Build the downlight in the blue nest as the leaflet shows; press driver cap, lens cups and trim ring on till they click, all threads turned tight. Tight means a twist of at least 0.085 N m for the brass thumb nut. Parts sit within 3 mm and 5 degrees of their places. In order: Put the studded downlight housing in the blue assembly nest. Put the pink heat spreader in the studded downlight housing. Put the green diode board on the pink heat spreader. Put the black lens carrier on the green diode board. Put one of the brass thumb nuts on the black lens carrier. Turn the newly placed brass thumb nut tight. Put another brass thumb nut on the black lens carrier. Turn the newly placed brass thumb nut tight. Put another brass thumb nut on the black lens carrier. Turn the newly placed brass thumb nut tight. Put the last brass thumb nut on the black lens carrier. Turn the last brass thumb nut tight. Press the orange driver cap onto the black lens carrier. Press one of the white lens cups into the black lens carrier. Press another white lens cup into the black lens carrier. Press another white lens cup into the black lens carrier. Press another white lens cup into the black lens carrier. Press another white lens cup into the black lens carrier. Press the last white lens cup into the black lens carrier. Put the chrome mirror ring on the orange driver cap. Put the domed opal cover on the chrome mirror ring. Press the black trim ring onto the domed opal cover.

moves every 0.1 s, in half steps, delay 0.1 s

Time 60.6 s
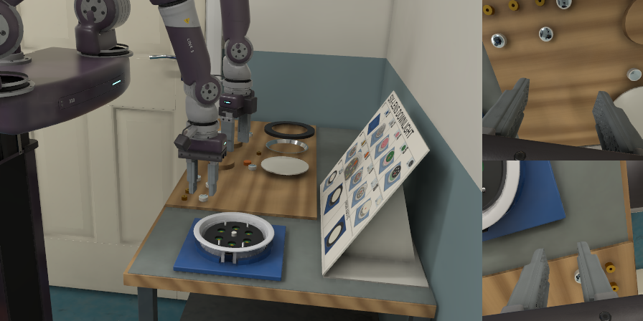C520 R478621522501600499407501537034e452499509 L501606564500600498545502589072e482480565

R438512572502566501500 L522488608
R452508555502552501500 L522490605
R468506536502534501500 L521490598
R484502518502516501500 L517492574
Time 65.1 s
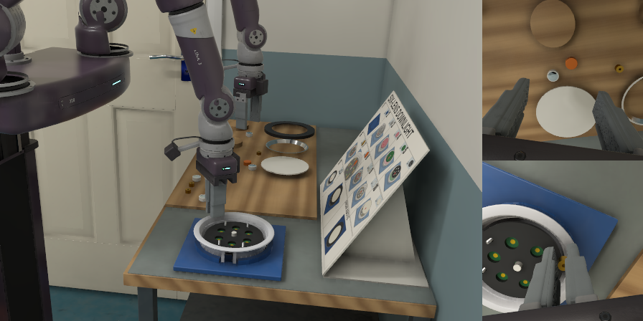C520 R493621489500600500463500593013e462502484 L508603593500600499545501589072e481481585

R542502413498530499500
R529502438498520499500
R516502463498512499500
R508502484
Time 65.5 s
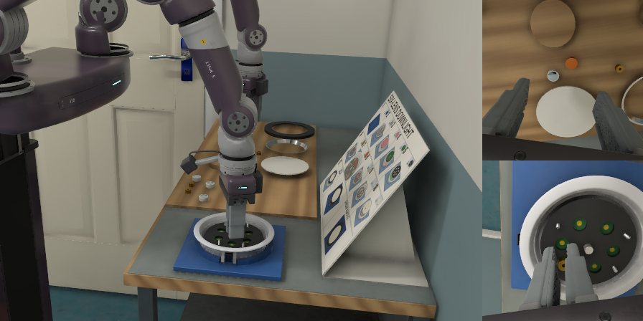C520 R501622473500600500480500598013e464505475 L508603593500600499545501589072e481481585

hold
hold
hold
R497500498
R497502498
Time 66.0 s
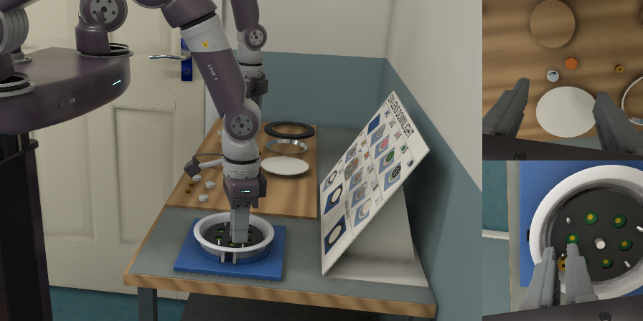C520 R502622472500600499482501598013e464506474 L508603593500600499545501589072e481481585

R499502497
R499502497
R498504499
R498506499
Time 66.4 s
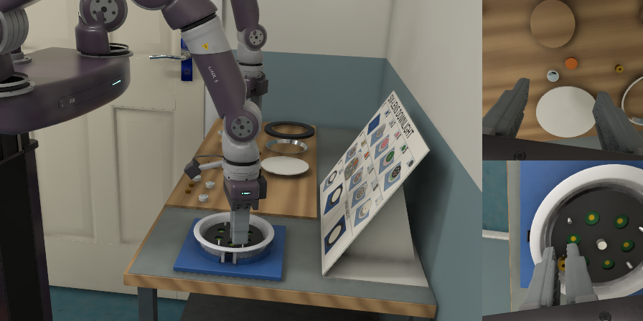C520 R502623472500600500482500598013e465507474 L508603593500600499545501589072e481481585

R498506499
R498506499
R497508498
R496508500
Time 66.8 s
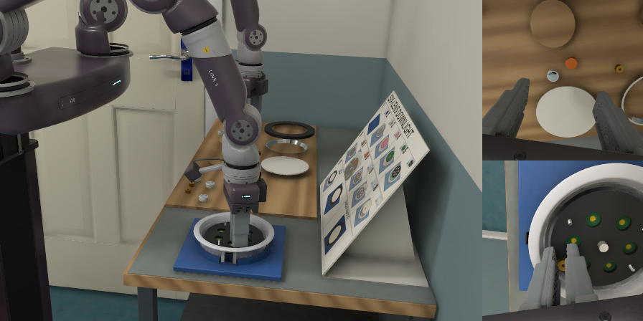C520 R502625472500600500482501598013e465508474 L508603593500600499545501589072e481481585

R496506500
hold
R498500499500500500500
hold
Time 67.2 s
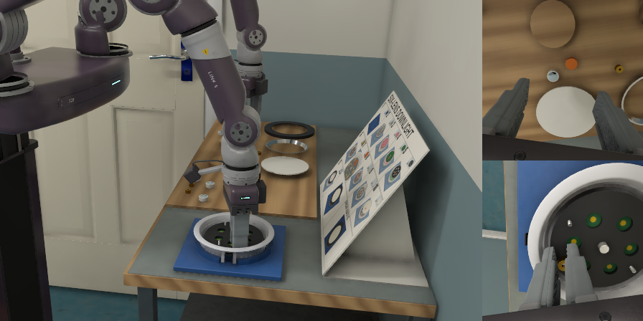C520 R502625472501600499482501598013e465508474 L508603593500600499545501589072e481481585

hold
hold
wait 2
R497500501500508500500
R496500502500544500500
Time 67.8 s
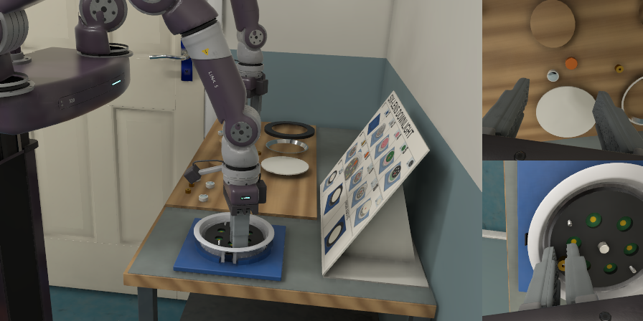C520 R502625472501600499482501598013e465508474 L508603593500600499545501589072e481481585

R496500507502580501500
R497500508502598501500
R499500509502602501500
R502500508502602501500
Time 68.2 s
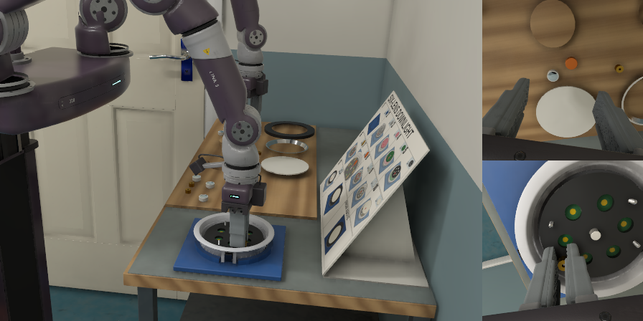C520 R502625473500600499541501591013e465509475 L508603593500600499545501589072e481481585

R503500507502600501500
R504500505501600498500
R505500503501602498500
R506500501501602498500
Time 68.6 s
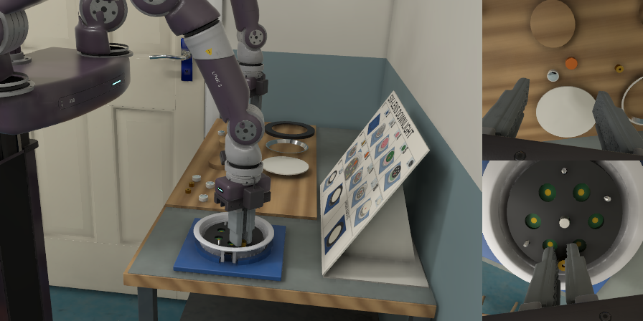C520 R503625475499600499593501538013e466509476 L508603593500600499545501589072e481481585

R506500501501602498500
R507500500501600498500
R507500497501600498500
R508500495501602498500
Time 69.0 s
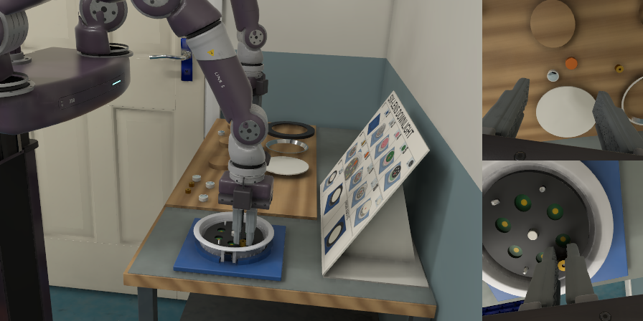C520 R505625475499600500593501463013e466510476 L508603593500600499545501589072e481481585

R506500494501596498510
R504500498501558498505
R499500497500514500500
R496500500500454500500
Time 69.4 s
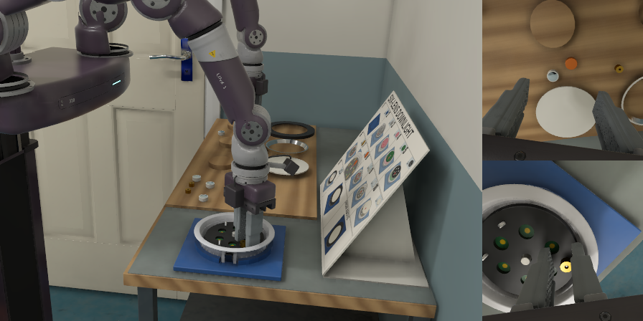C520 R506625474499600501560501420018e466511475 L508603593500600499545501589072e481481585

R493498503501406498500
R491498504501386498500
R489498503498382499500
R488496500498382499500
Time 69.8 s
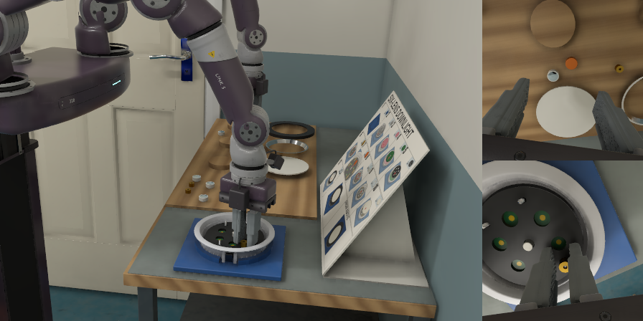C520 R505626475499600500597501475018e466510476 L508603593500600499545501589072e481481585

R489498498500384500500
R489500495500382500500
R490498494500384500500
R493498493500386500500
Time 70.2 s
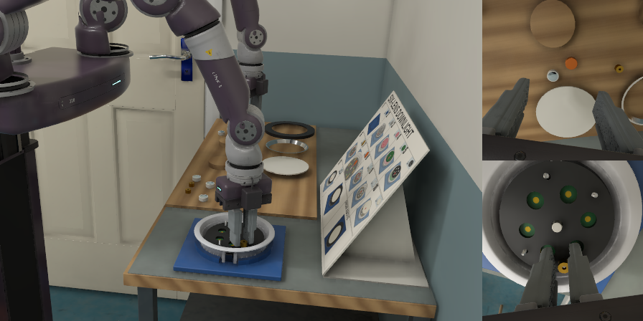C520 R503626475500600500581500559018e465509476 L508603593500600499545501589072e481481585

R494498491500386500500
R495498490499396502500
R496498491497408501500
R497498493498430499500
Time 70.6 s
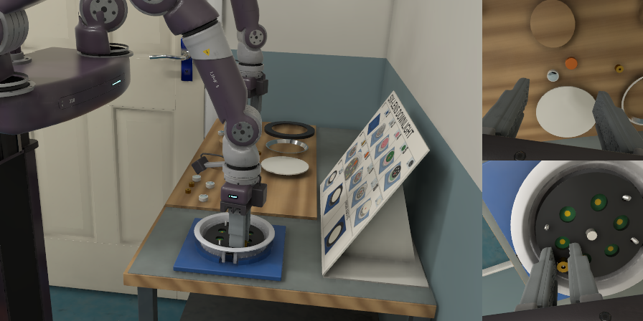C520 R502625473499600500512501599018e465509475 L508603593500600499545501589072e481481585

R498498496500454500490
R497498498500476500500
R498498499500492500500
hold
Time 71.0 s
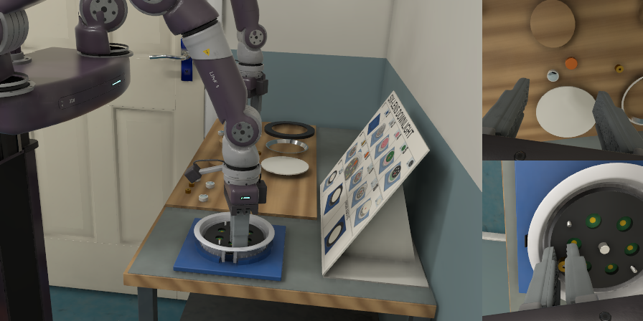C520 R502625472500600499482501598012e465508475 L508603593500600499545501589072e481481585

R498500499500508500500
R498500503500550500495
R499500506500596500500
R500500507501616498500
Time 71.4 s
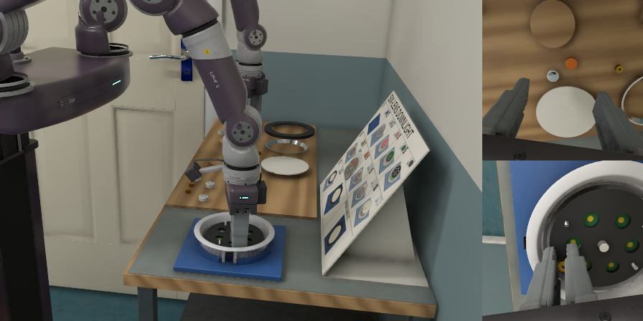C520 R502625473499600499507501600012e465509475 L508603593500600499545501589072e481481585

R502500508501620498500
R503500507503618499500
R506498506503618499500
R507498504501618498500
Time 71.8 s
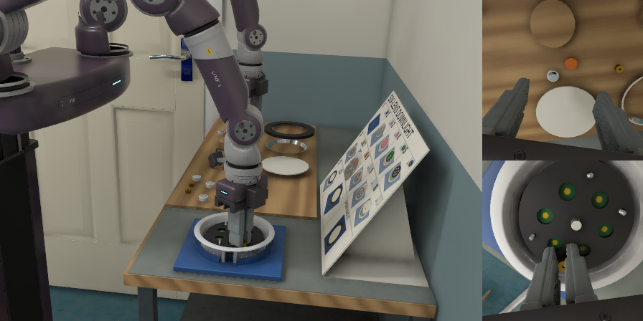C520 R503625475499600500582501557012e466509476 L508603593500600499545501589072e481481585

R506500501501620498500
R506500499501618498500
R507498497501618498500
R506498494500618500500
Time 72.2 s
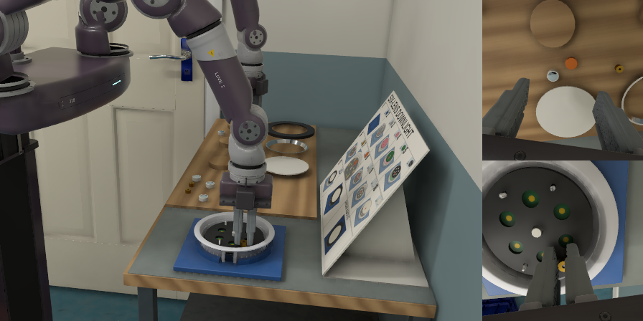C520 R505625475499600500596501471012e466510476 L508603593500600499545501589072e481481585

R504498493500610500500
R503498495501568498500
R499498497501524498500
hold
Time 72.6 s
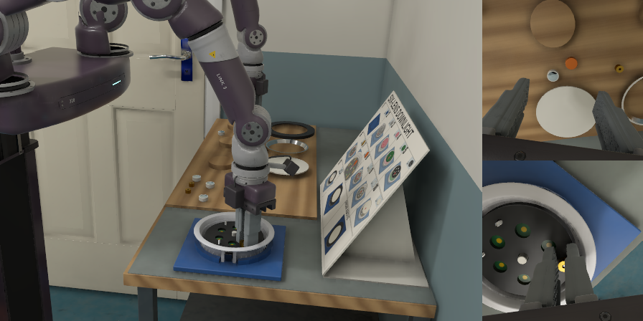C520 R506625474500600501559501419012e466510475 L508603593500600499545501589072e481481585

hold
R498498499500500500510
R498498499500500500505
hold
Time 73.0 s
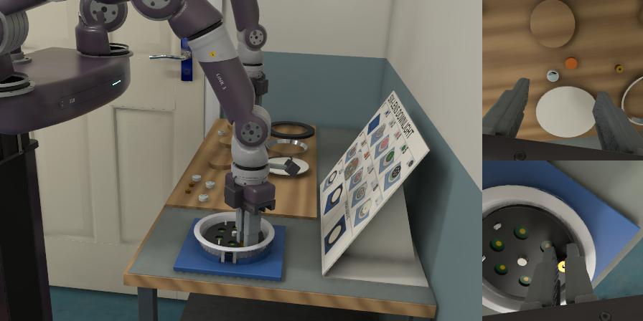C520 R506625474500600501559501419022e466510475 L508603593500600499545501589072e481481585

hold
R497500501500492500500
R493498503500450500500
R491498504498406499500
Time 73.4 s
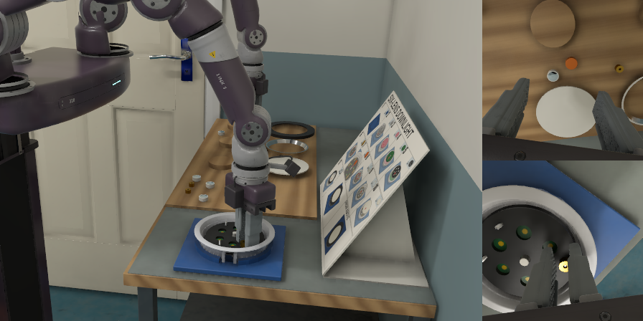C520 R506625474500600501564501424017e466510475 L508603593500600499545501589072e481481585

R491498504498388499500
R490498501500384500500
R489498498500384500500
R488498497500384500500
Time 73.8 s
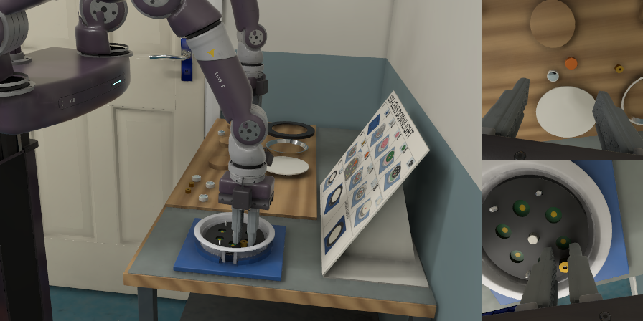C520 R504625475500600500600500497017e466509476 L508603593500600499545501589072e481481585

R488500497499384502500
R490498494500382500500
R493498493500382500500
R494498491500386500500
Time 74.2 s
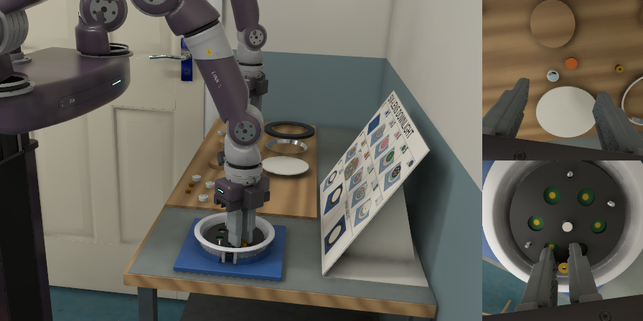C520 R502625474500600500566500575017e465509475 L508603593500600499545501589072e481481585

R494498491499394502500
R496498491500410500500
R499498494500432500500
R498498496500452500490
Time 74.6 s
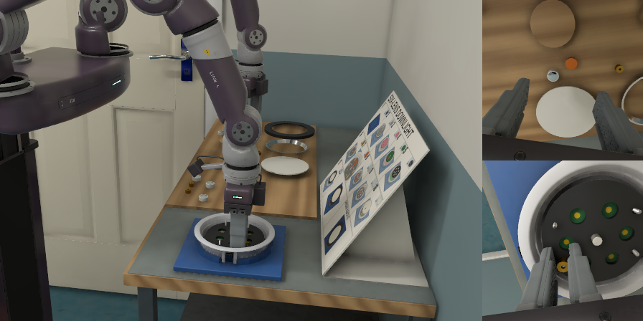C520 R502625473500600500498500600017e465508475 L508603593500600499545501589072e481481585

R498498496498476499500
R497498498500492500500
R498500499
R498500499500510500500
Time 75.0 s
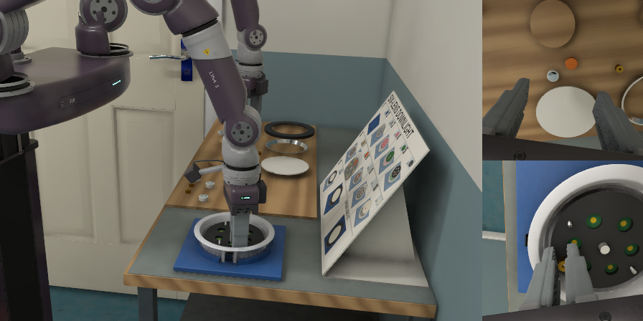C520 R502625472500600500482500598013e465508474 L508603593500600499545501589072e481481585

R499500502500550500500
R499500506500594500500
R500500507500616500500
R502500508501620498500
